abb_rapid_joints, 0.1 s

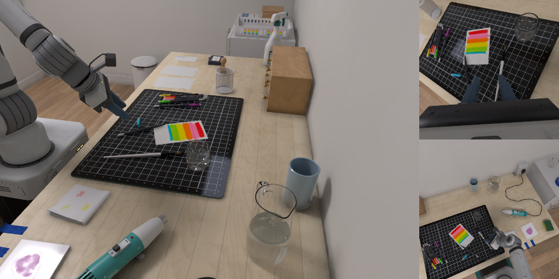R joints 19 -9 133 45 51 106, 428 5 182, 37 45 -81, 52 -83 -23, 36. Torso joints 329. Camera 801 -666 590, -15 81 -57, 98 19 1
MoveAbsJ [18.5,-9.1,133.2,44.5,51.2,105.9], vmax, fine, tool0;
g_MoveTo 35.8;
Set_torso [328.9];

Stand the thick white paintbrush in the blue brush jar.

MoveAbsJ [11.8,-8.6,137.4,36.5,39.4,119.1], vmax, fine, tool0;
